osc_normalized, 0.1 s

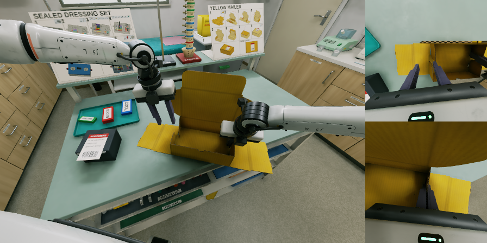R 522 -111 18, 35 0 -94, 1 -100 0, 2. L 503 162 115, 6 -16 -98, 14 -98 17, 47. Base. Camera 146 17 497, 68 15 -71, 21 -98 0

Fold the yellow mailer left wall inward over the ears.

[0.000, 0.000, 0.000, 0.000, 0.000, 0.000, 1.00, -0.012, 0.140, 0.000, -0.061, 0.033, 0.044, 0.27, 0.000, 0.000, 0.000]
